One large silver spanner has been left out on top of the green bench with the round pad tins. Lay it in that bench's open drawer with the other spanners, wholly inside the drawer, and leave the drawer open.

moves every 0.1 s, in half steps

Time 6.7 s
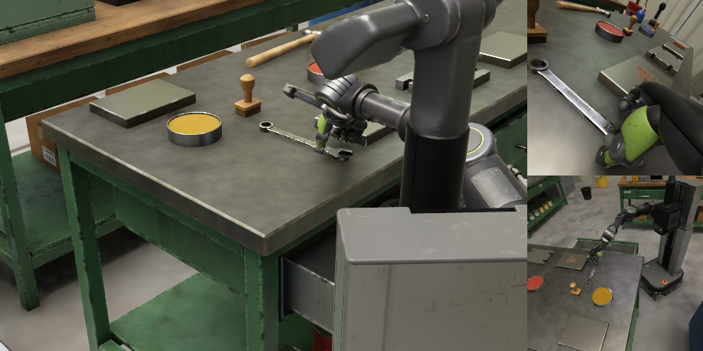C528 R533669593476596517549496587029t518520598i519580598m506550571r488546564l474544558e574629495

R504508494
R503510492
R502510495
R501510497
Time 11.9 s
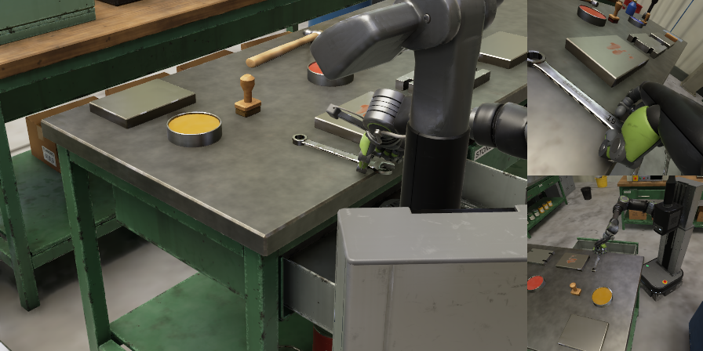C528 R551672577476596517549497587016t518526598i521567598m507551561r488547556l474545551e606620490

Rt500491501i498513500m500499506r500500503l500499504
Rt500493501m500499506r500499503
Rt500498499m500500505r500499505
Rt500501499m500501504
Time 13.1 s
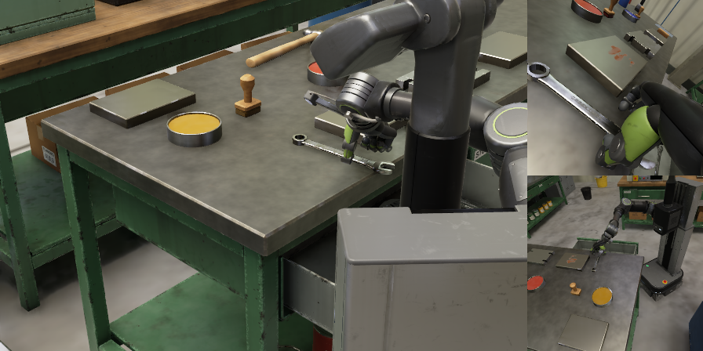C528 R546668582485598513558498581029t518520598i519580598m507550570r488546564l474544558e590621494

R476496516495510493500
R484498508496506495500
hold
hold
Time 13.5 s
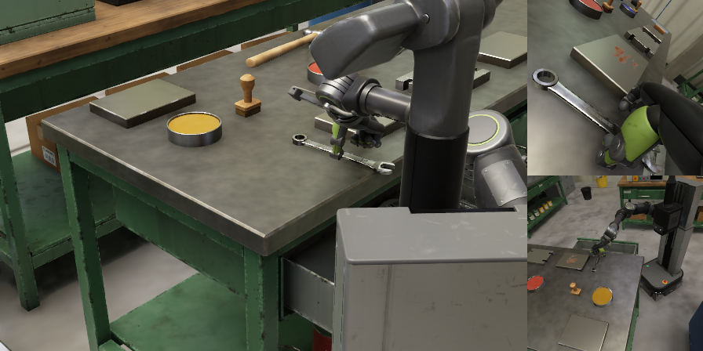C528 R542668584489599510562499579029t518520598i519580598m507550570r488546564l474544558e580623495

hold
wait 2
R500502500503500501500
R499504498
R499508498
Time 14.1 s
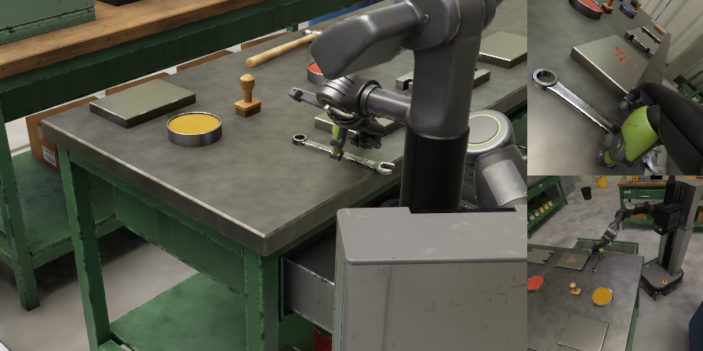C528 R542669584488599511562498579029t518520598i519580598m507550570r488546564l474544558e580623495

R497510499
R497512499
R499510498
R499510498
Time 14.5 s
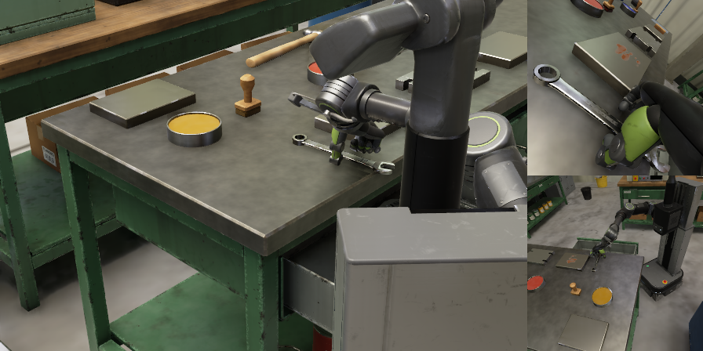C528 R542671584488599511562498579029t518520598i519580598m507550570r488546564l474544558e580624495

R499510498
R499510498
R499498498
hold
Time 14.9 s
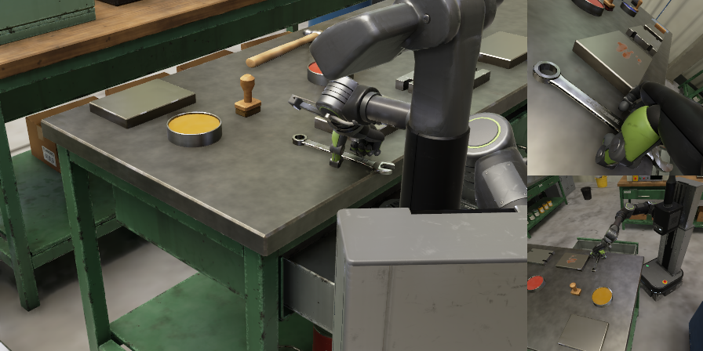C528 R542672584488599511562498579029t519520597i519580598m507550570r488546564l474544558e581625495

hold
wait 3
Rt500502500i500498500
Rt500505500i501495500
Ri501495500
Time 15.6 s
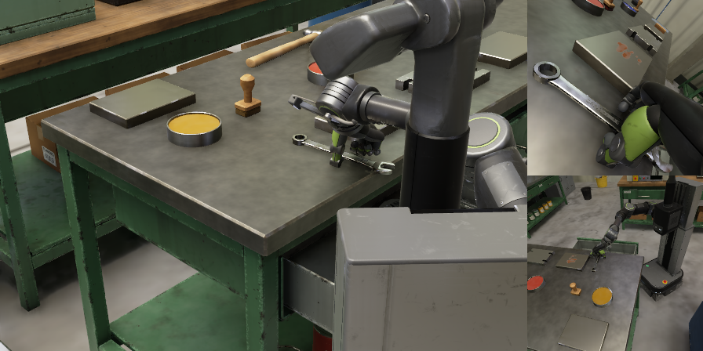C528 R542672584488599511562498579025t518523598i520577598m507550570r488546564l474544558e580625495

Rt500504500i501495500
Rt500503500i500495500
Ri500495500
Rt500502500i501495500
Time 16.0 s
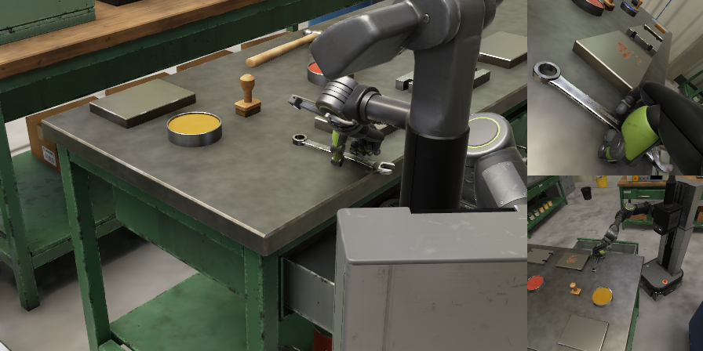C528 R542672584488599511562498579018t518526598i520571598m507550570r488546564l474544558e580625495

Rt500503500i501495499
Rt500503500i501495499
Rt500504500i501495499
Rt500504499i501495499
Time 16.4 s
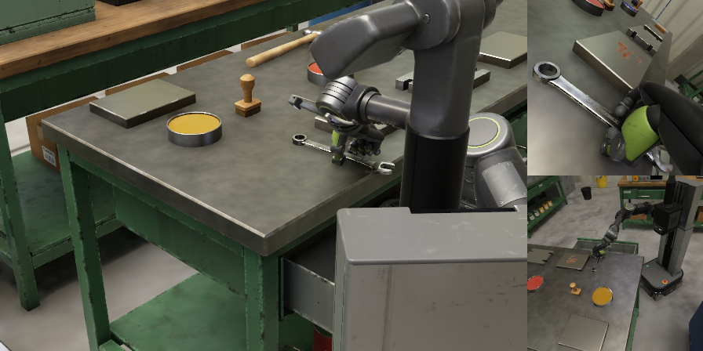C528 R542672584488599511562498579012t519530598i521565597m507550570r488546564l474544558e580625495

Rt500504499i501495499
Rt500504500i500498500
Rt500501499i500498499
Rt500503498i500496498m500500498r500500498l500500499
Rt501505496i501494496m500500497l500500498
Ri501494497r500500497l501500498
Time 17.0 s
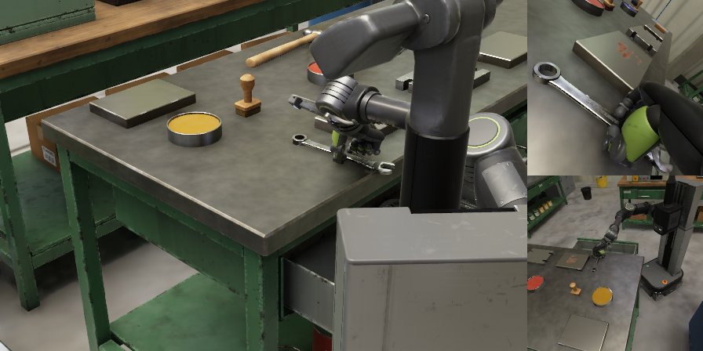C528 R542672584488599511562498579008t519533597i521564597m507550568r488546562l474544556e580625495

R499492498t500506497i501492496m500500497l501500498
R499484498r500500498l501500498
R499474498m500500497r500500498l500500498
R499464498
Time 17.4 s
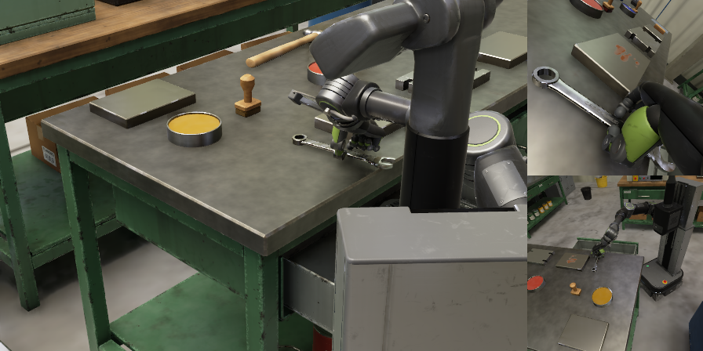C528 R542669584488599511562498578008t518533597i521564597m507550565r488546559l475544554e580624495

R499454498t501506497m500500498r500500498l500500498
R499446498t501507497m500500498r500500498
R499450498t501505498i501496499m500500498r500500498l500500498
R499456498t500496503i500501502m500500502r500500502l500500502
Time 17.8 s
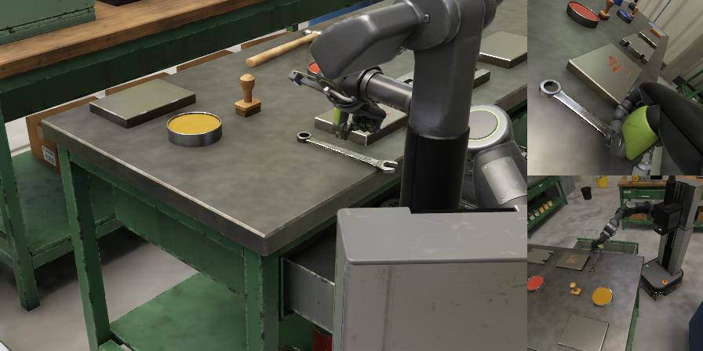C528 R542659584488599511562498579000t519540594i523555593m507550563r488546557l475544552e579621494

R499474498t499500503i500500502m500500508r500500506l499500506
Rt499501503
Rt500504501
Rt500500501i499506501
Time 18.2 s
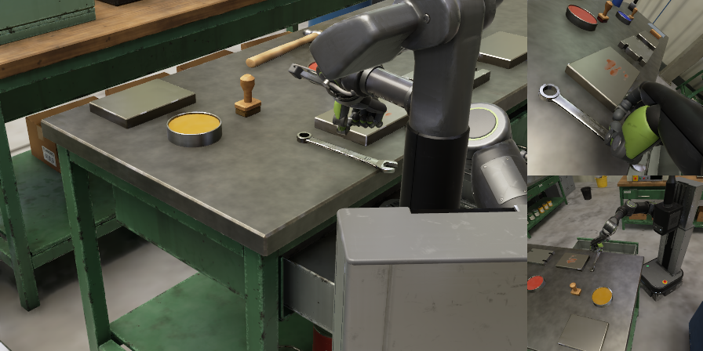C528 R542657584488599511562498579000t519540597i523556595m507550571r488546563l474544558e578620494

R499502498t500493500i498511502
R502506499t500487500i498516502
R503510501500502500500t500486500i498515502
R503512501t500489501
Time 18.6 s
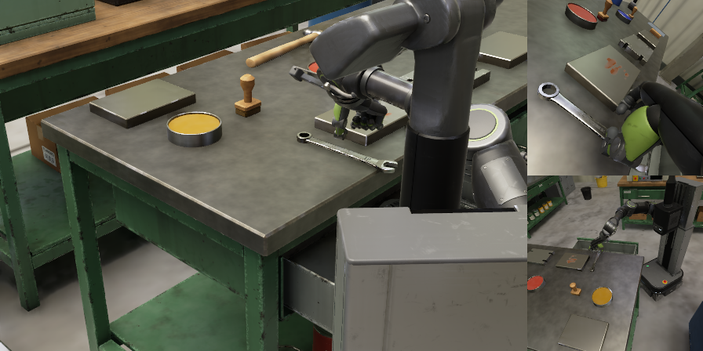C528 R543659585488599511562499578017t519528597i520573598m507550571r488546563l474544558e578620494

R503510501
R503510501t500497500
R503510501
R502510499500502500500
